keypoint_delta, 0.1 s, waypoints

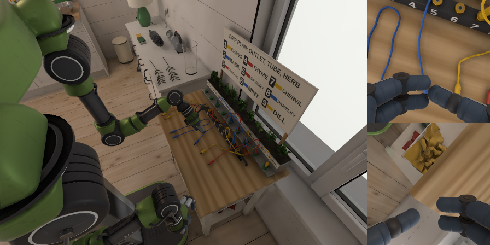R -42 767 177, 33 87 37, 20 -45 87, 18, tips 0 -18 129, 12 17 130, -12 17 131. L 16 745 569, 28 95 11, 56 -7 -83, 0, tips 0 8 130, 12 -7 131, -12 -7 131. Base. Camera 1608, -7 77 64, 100 9 0

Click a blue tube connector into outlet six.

R500501500501499500502498500t500500500i500500500m500499500 L506507497472509471450510490t500510500i500490500m500490500 B500499500
